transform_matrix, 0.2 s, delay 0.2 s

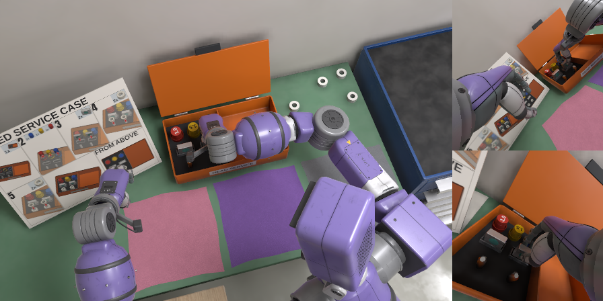R 629 -22 65, 8 -2 -100, 89 -45 8, 11, tips 15 32 124, 24 58 125, 6 59 124, -10 43 56. L 590 258 203, 13 -11 -98, -75 64 -17, 37, tips 15 -20 124, 21 -73 126, 4 -73 125, -12 -73 121. Base. Camera 114 297 1300, 33 -25 -91, -64 -77 -3
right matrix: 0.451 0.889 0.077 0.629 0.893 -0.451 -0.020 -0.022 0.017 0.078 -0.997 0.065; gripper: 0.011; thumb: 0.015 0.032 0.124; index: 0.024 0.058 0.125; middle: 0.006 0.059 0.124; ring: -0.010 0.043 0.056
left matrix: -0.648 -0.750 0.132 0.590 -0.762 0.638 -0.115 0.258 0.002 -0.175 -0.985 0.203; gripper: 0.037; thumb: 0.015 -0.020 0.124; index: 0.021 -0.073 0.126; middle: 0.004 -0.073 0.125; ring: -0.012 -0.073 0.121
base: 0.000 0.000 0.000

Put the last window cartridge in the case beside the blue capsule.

right matrix: 0.451 0.889 0.077 0.629 0.892 -0.451 -0.020 -0.022 0.017 0.078 -0.997 0.057; gripper: 0.000; thumb: 0.017 0.046 0.119; index: 0.022 0.051 0.123; middle: 0.006 0.053 0.122; ring: -0.010 0.042 0.057
left matrix: -0.648 -0.750 0.131 0.590 -0.762 0.638 -0.115 0.258 0.003 -0.175 -0.985 0.203
